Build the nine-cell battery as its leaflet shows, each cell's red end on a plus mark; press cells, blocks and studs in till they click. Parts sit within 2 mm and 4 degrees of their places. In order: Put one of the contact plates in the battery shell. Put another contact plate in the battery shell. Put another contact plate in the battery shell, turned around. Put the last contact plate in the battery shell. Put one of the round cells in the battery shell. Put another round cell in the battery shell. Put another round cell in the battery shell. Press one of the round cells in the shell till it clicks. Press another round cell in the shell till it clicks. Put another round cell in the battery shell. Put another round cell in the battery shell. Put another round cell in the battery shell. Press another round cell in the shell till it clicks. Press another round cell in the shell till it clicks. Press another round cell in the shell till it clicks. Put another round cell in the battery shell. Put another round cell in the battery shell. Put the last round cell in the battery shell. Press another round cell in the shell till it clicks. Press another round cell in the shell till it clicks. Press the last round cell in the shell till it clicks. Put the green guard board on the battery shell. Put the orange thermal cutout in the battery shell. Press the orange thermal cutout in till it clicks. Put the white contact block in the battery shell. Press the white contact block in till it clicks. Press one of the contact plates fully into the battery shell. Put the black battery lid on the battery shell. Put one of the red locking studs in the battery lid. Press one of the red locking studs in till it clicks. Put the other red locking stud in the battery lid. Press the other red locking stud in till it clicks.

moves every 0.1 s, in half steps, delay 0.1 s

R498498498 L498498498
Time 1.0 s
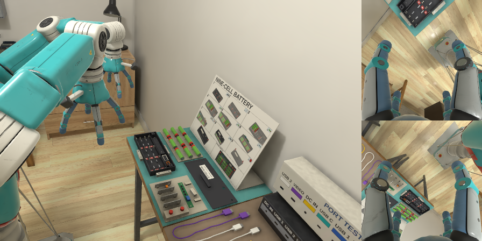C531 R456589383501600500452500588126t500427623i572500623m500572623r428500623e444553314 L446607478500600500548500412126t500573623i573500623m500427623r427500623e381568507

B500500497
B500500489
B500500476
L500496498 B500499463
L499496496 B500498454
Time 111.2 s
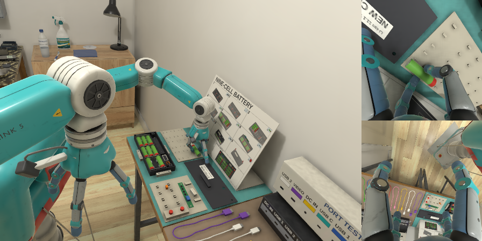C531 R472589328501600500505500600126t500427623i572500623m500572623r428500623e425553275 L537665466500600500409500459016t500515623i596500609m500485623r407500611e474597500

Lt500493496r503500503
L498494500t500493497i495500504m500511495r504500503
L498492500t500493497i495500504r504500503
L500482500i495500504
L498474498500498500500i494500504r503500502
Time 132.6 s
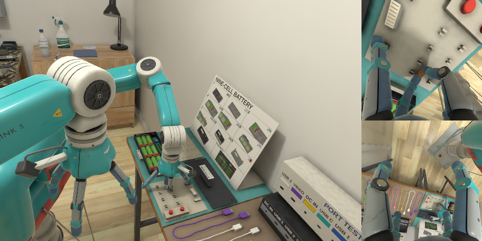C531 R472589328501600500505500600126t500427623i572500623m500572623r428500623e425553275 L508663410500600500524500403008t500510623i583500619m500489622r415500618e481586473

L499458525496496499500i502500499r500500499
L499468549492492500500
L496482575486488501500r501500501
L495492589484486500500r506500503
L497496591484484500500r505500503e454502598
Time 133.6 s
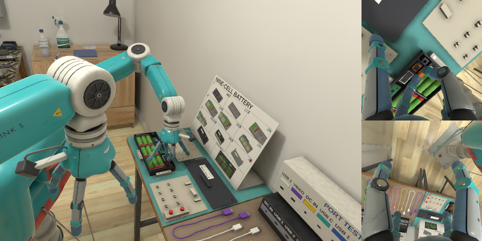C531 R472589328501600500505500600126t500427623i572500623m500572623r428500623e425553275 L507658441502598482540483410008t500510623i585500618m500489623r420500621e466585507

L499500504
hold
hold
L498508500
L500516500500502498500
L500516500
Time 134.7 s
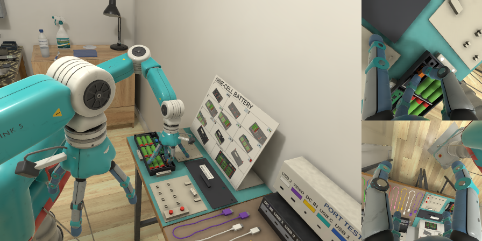C531 R472589328501600500505500600126t500427623i572500623m500572623r428500623e425553275 L507663442503598482539482410008t500510623i585500618m500489622r420500620e466587507

L498502500
hold
hold
Lt500493496m500507496
Lt500494497m500505497r497500498
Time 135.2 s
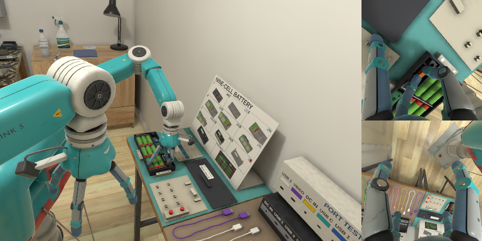C531 R472589328501600500505500600126t500427623i572500623m500572623r428500623e425553275 L507664442503598482539482410008t500511623i585500618m500490622r420500620e466588507

L498496500t500498499m500502499r499500499
Lt500501500m500499500r499500500
L498494500t500502500m500498500
L500492500t500503500m500497500
L500484500t500503500m500497500
L500478498504500501500t500503500i502500499r497500498
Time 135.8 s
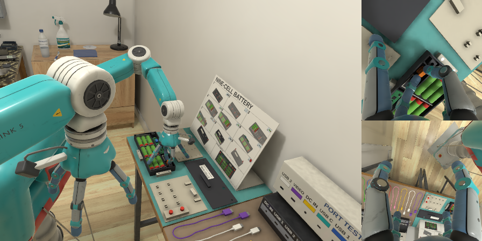C531 R472589328501600500505500600126t500427623i572500623m500572623r428500623e425553275 L507663442503598482539482410014t500514623i585500618m500487622r419500620e466587507

L499476496521500502500i504500497m500498500r494500496
L500478492536498504500i505500496m500498501r491500494
L501484494527498502500i509500493r491500494
Lr493500494
Lm500499500
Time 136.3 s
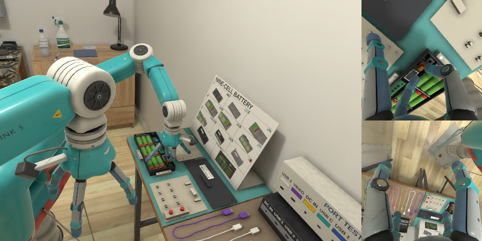C531 R472589328501600500505500600126t500427623i572500623m500572623r428500623e425553275 L507659441501600500540500408018t500516623i591500613m500484623r410500614e470583499

L498498500r497500497
Li503500497
Li503500497
L498498500i503500497
L498500498
hold
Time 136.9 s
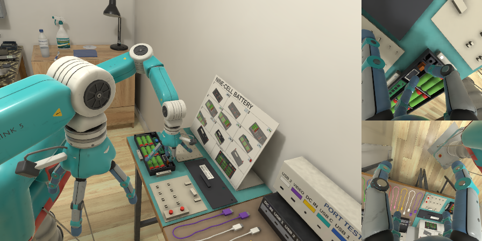C531 R472589328501600500505500600126t500427623i572500623m500572623r428500623e425553275 L507659441501600500540500408019t500516623i593500611m500484623r410500614e470583499

hold
hold
Lt500495500i503500497m500505500r493500494
L500498500
L498502500t500495500m500505500
L498504500t500495500m500505500
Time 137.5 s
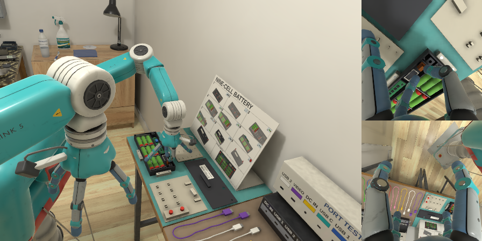C531 R472589328501600500505500600126t500427623i572500623m500572623r428500623e425553275 L507659441501600500540500408011t500512623i593500611m500487623r406500611e470583499

L498504500t500495500m500505500r498500498
L500506500t500495500m500505500
L498520500t500495500m500506500
L498530500t500498499m500503499
L496526501500500502500t500491494i502500498m500515491r499500499
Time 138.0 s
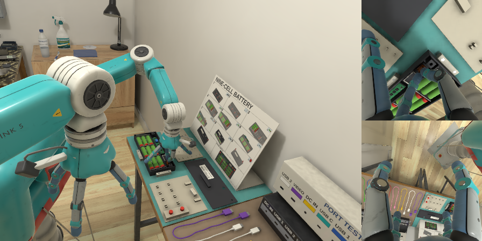C531 R471588328501600500505500600126t500427623i572500623m500572623r428500623e425553275 L508662441501600500540500408000t500505624i593500611m500493624r406500611e471584499

L498522500t500480485i500500499m500530476r501500501
L498504500t500471474i498500502m500539459r503500503e501496496
L498488500i496500503m500540458r505500504
L498486500i496500503r505500504
L498486500i496500503r505500503
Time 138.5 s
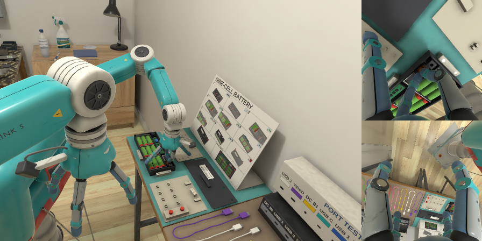C531 R472589328500600500505500600126t500427623i572500623m500572623r428500623e425553275 L508662441500600500540501408000t500505623i589500615m500493623r410500614e471584499

L498490498i496500503r504500503
hold
Li499500501r504500502
L506484489t500476480i501500499m500534467r501500501
L519472473t500494492i504500497m500514487r495500496
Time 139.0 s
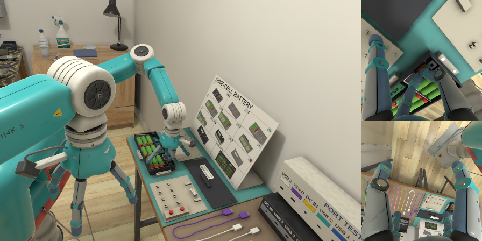C531 R472589328501600500505500600126t500427623i572500623m500572623r428500623e425552275 L507661441500600501540501408000t500505623i585500618m500493623r417500618e471583498

L537472445498496498500t500514500i510500492m500490498r492500494
L551486423500492500500t500524505m500483501r492500494
L559498415500490500500i508500494r491500493
L561500413500488500500
L557502416500490498500
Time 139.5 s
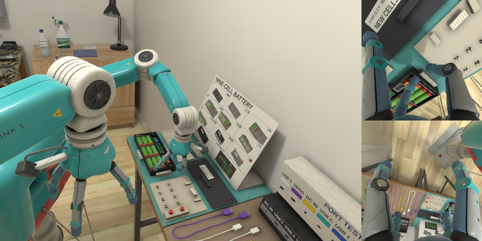C531 R472589328501600500505500600126t500427623i572500623m500572623r428500623e425552275 L518657426500600500545500411026t500521623i591500613m500481623r407500611e478585483

L552508421500492498500i503500497m500498500
L542512440500494498500i503500497
L529514457i503500497
L515506476
hold
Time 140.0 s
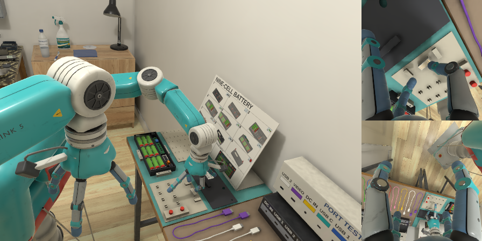C531 R472589328501600500505500600126t500427623i572500623m500572623r428500623e425552275 L532660407500600500551500414034t500524623i593500611m500477623r404500609e484593459

hold
hold
hold
hold
L500496502
hold
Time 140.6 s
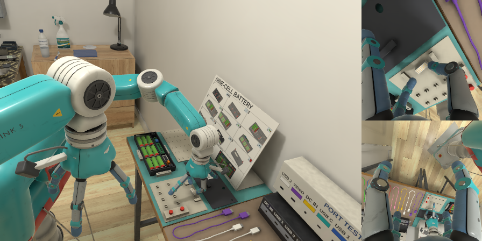C531 R472589328501600500505500600126t500427623i572500623m500572623r428500623e425552275 L532660406501600500550500414034t500524623i593500611m500477623r404500609e484593459

hold
L496512501
L496526501500502500500
L496526501
L498516500
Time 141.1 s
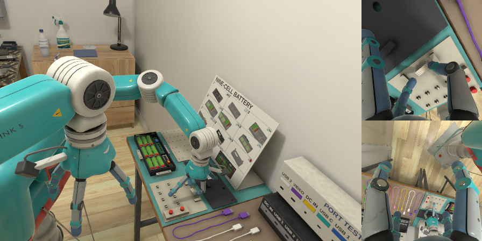C531 R472589328501600500505500600126t500427623i572500623m500572623r428500623e425552275 L532664406500600500550500413034t500524623i593500611m500477623r404500609e485596460

L498506500
hold
hold
Lt500495500i503500497m500504500
Lm500505500
Lt500495500m500505500
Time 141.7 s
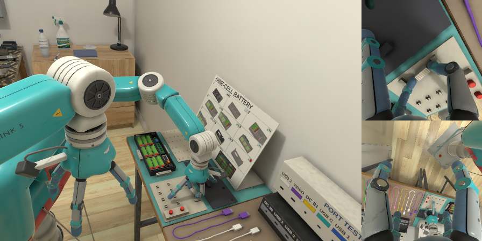C531 R472589328501600500505500600126t500427623i572500623m500572623r428500623e425552275 L532666407500600500550500413030t500521623i593500611m500478623r404500609e485596460

Lt500496498i503500498m500505498r501500500
Lt500493496i501500499m500510495r503500502
Lt500491495i497500502m500514493r505500504
Li495500504r505500504
Li495500504r505500504
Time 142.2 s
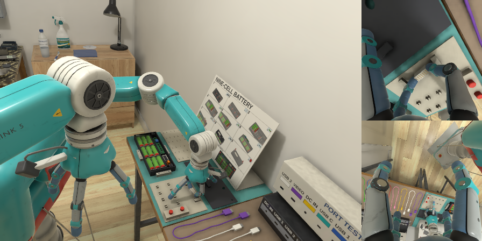C531 R472589328501600500505500600126t500427623i572500623m500572623r428500623e425552275 L532666407500600500550500413025t500519623i592500612m500480623r407500611e485596460

L498492500i495500504r505500504
L498484500i494500504r506500504
L498474502
L490462512i495500503r506500504
L480456529500502500500i495500503r506500503e490462537
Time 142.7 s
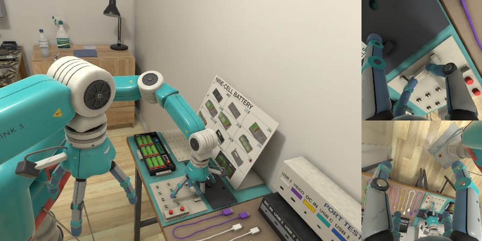C531 R472589328501600500505500600126t500427623i572500623m500572623r428500623e425552275 L532662407500600500550500413025t500519623i584500617m500480623r415500617e484593461

L463468555498504500500i495500503r506500503e486460567
L449484577497506503500r505500503
L444492588495508503500r505500502
L443494586495508503500
L441496587495508503500
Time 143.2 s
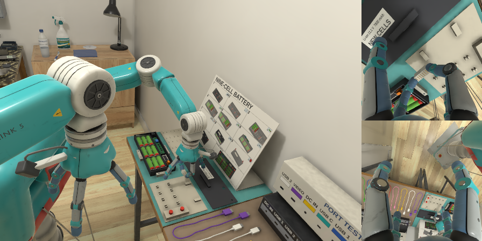C531 R472589328501600500505500600126t500427623i572500623m500572623r428500623e425553275 L520657425499600497545498411025t500519623i580500620m500480623r424500621e478585486

L443498586495508503500
L448500581496506501500
L454502570498504500500
L465504553498502502500e463494547
L475504534
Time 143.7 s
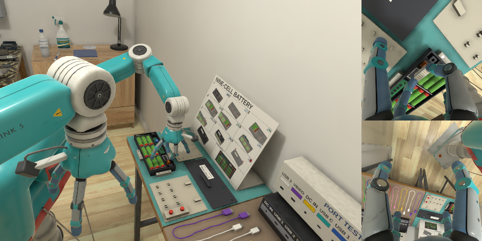C531 R472589328501600500505500600126t500427623i572500623m500572623r428500623e425553275 L506658446498600493540495409025t500519623i579500621m500480623r425500622e466584506

L487502517
hold
hold
hold
L500508498
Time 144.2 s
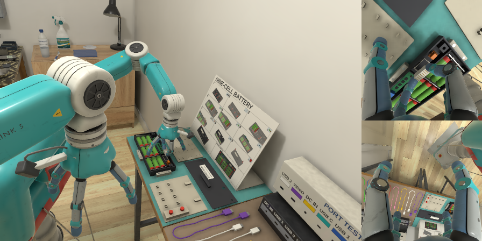C531 R472589328501600500505500600126t500427623i572500623m500572623r428500623e425553275 L504658449497600493540495409025t500519623i579500621m500480623r425500622e464584508

L500516498500498500500
L500516498
L500510500
L500508500
L498506500
